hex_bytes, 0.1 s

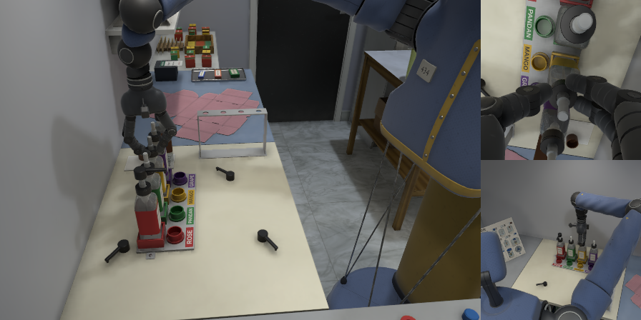R -238 519 842, 2 100 0, -98 2 -21, 19, tips 0 -22 174, 15 14 175, -15 26 178. Base. Camera 710, 0 55 83, 100 0 0

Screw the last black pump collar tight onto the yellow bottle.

7FF7F78058177FA8AAF8D800800800800800800800800800800800800
